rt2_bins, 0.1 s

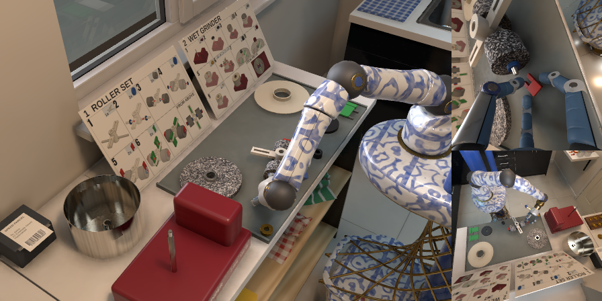R 383 357 893, 38 -60 -71, -39 59 -71, 35, tips 0 -13 147, 27 17 147, -27 16 147. Base. Camera -32 1269 1961, 39 -63 -67, -84 -54 1

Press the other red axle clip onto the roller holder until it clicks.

0 128 128 128 128 128 128 188 128 128 128 129 125 128 128 123 127 128 128 128
